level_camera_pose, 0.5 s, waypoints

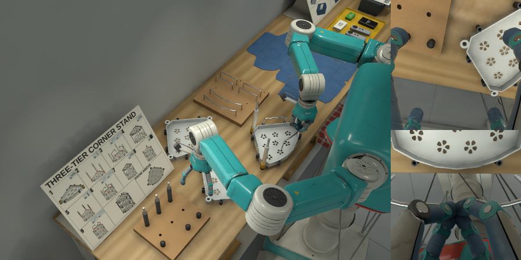R 380 1098 908, 3 100 -3, 99 -3 13, 0, tips 0 -7 121, 8 0 122, 0 6 122, -5 0 122. L 22 1076 688, 0 100 -1, -34 1 94, 120, tips 0 66 123, 67 0 123, 0 -67 123, -66 0 123. Camera 1268, 0 77 63, 100 0 0
R595774477503600497599497513000t500500500i500500500m500500500r500500500 L506769422500600499466501594120t500500500i500500500m500500500r500500500

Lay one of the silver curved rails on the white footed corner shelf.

R595789477504600496599496513000t500521483i467500470m500469470r533500469
